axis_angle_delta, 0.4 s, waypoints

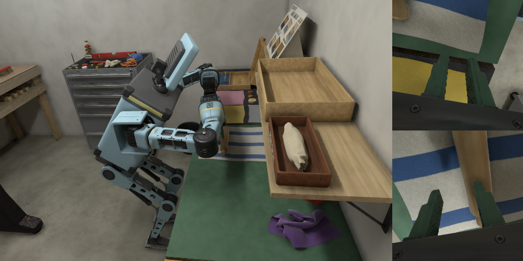R 434 -27 65, 13 -1 -99, 99 -1 13, 40. L 382 176 81, 1 1 -100, -100 5 -1, 22. Base. Camera 541 -1221 833, -16 84 -52, 99 13 -8

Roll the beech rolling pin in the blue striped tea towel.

right position: -4.0 -5.7 -1.4; rotation: 0.07 0.99 -0.12 3.7; gripper: 3.1
left position: -1.1 0.0 -2.5; rotation: 0.60 0.75 0.28 0.1
base: 0.0 0.0 0.0
